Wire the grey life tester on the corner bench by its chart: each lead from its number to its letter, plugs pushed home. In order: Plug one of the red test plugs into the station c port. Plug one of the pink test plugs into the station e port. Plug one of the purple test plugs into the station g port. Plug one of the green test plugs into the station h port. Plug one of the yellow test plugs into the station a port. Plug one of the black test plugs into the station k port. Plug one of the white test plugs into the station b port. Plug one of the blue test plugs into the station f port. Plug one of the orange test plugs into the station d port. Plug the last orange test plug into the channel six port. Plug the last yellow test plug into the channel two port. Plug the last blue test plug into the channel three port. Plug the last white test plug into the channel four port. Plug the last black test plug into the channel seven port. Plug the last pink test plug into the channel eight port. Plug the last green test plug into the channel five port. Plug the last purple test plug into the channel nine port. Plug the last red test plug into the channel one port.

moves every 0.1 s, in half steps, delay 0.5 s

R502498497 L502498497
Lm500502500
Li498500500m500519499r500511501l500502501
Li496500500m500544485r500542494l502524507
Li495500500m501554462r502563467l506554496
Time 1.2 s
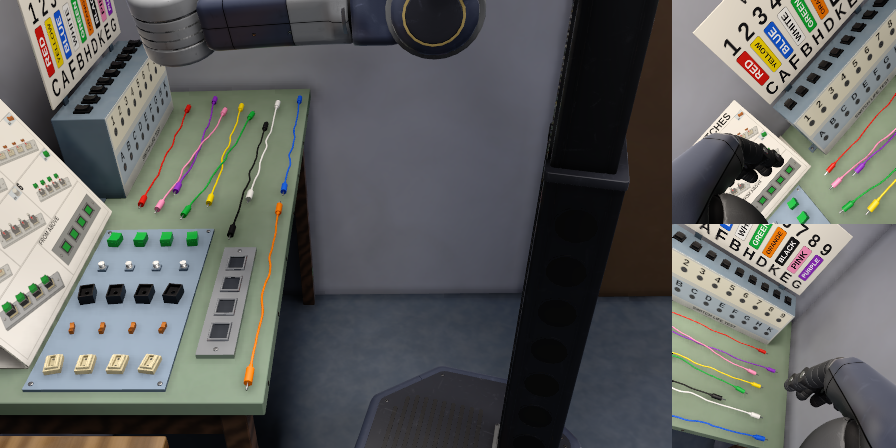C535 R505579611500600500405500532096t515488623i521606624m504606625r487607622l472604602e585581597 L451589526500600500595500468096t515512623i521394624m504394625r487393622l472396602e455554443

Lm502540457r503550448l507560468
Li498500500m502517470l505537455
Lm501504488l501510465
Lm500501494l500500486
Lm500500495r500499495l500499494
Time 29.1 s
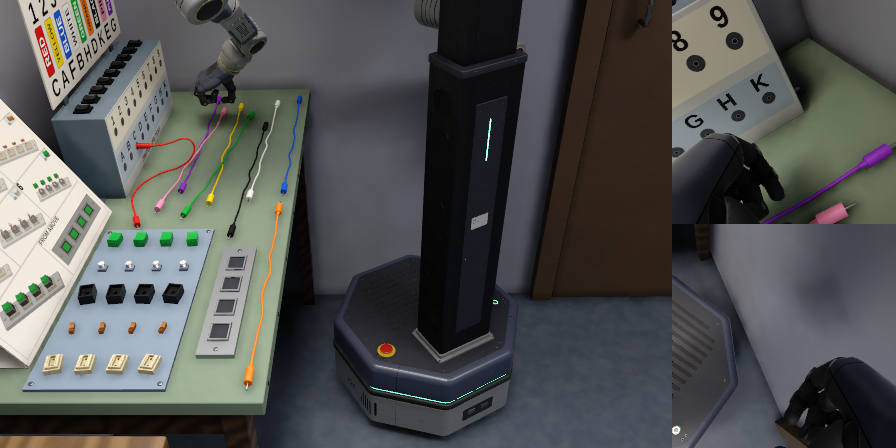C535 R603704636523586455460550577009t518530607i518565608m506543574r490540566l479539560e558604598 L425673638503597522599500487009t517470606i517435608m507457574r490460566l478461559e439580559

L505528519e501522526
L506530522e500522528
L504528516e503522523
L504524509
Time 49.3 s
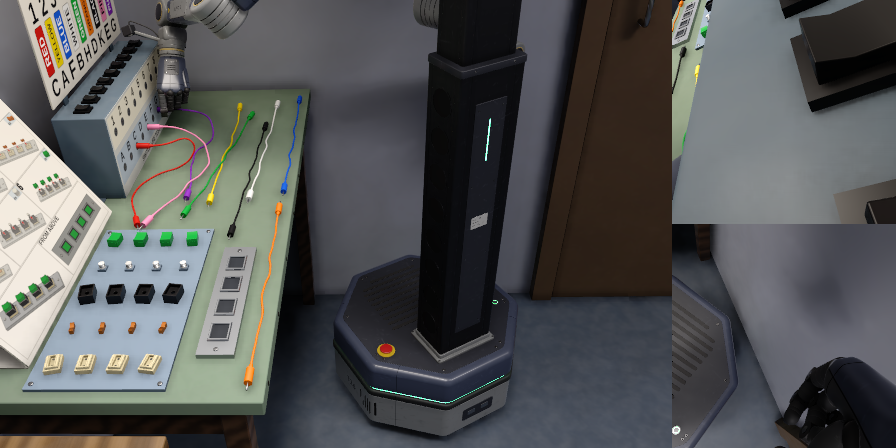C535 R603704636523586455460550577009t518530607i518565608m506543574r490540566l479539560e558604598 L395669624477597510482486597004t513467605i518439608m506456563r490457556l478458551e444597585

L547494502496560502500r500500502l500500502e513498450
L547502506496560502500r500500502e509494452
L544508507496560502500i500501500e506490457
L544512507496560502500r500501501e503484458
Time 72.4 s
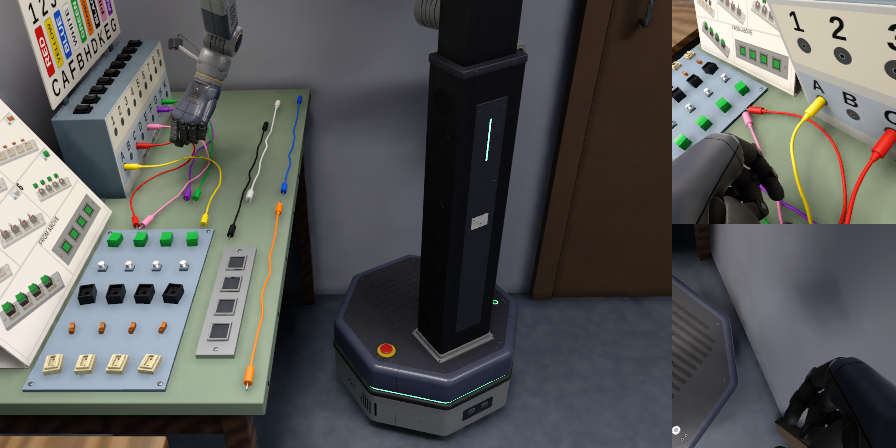C535 R603704636523586455460550577009t518530607i517565608m506543574r490540566l479539560e558605598 L422664576485597518553493585009t518471606i518435608m506457574r490460566l478460559e447559536

hold
L500498500
L502496501
L501496514
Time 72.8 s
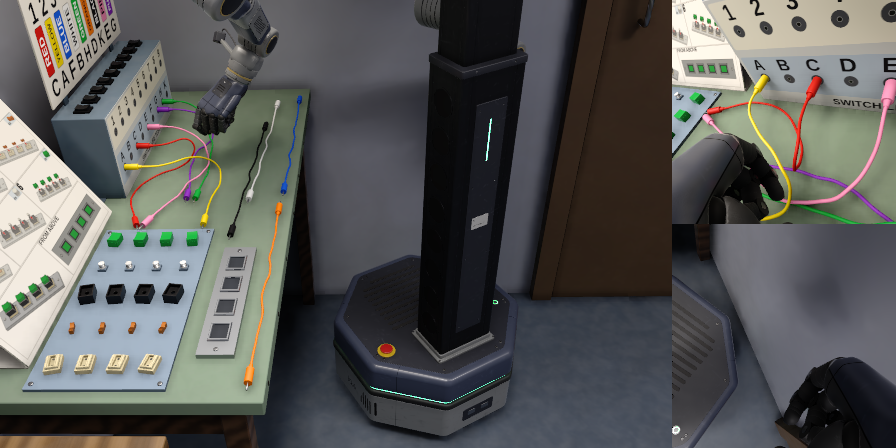C535 R603704636523587456460550577009t518530607i518565608m506543574r490540566l479539560e558604598 L431665587488597519572495569009t518471606i518435608m506457574r490460566l479460559e452570533

L497494533
L491492557499500502500
L486488577
L485486591499500502500e464538567
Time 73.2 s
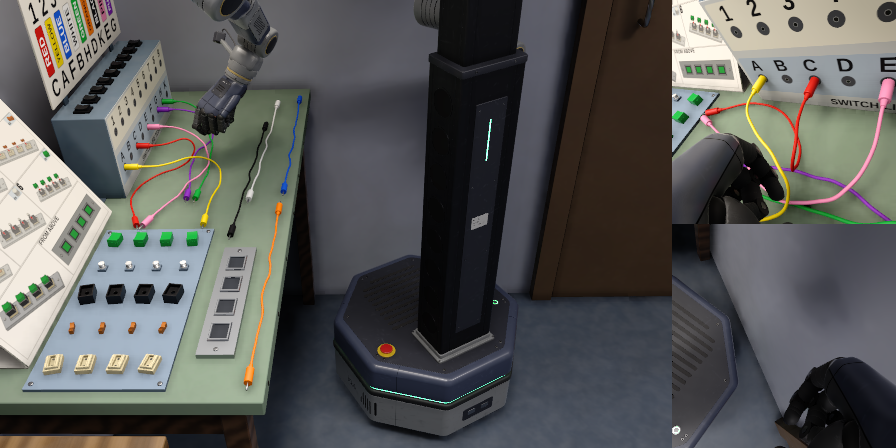C535 R603704636523586455460550577009t518530607i518565608m506543574r490540566l479539560e558604598 L431665587489597519572495569009t518471606i518435608m506457574r490460566l479460559e452570534

L483486599498502503500e465542577
L484486601498502503500e486558573
L484484601e492556574
L485484599499500502500e484538585
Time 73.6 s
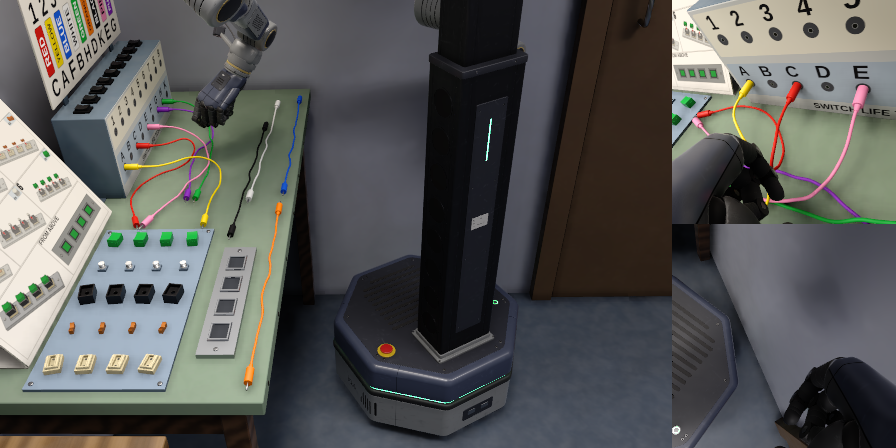C535 R603704636523586455460550577009t518530607i518565608m506543574r490540566l479539560e558604598 L429664598488597519573495569009t518471606i518435608m506457574r490460566l479460559e448576541

L483484599498502503500e478522591
L484484592e483514587
L487486583500500504500e488508578
L492490562501500503500e492502562
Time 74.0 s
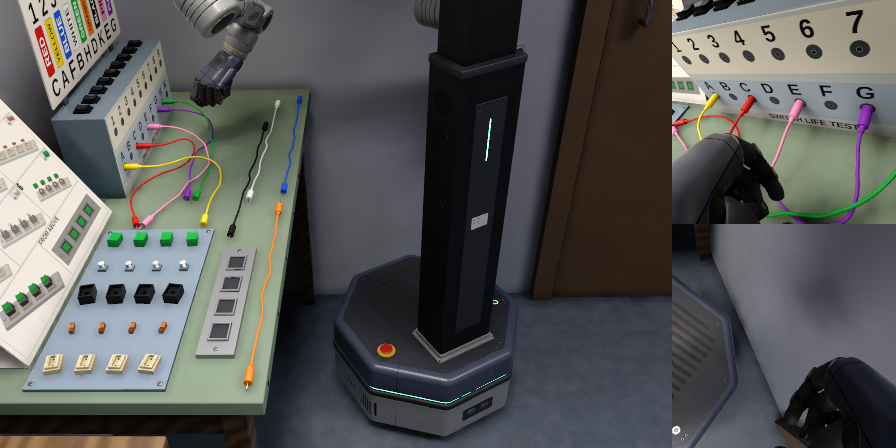C535 R603704636523586455460550577009t518530607i518565608m506543574r490540566l479539560e558604598 L425661620487598518573497568009t518471606i518435608m506457574r490460566l479460559e444587557

L497492542
L498494520
L501496505
hold
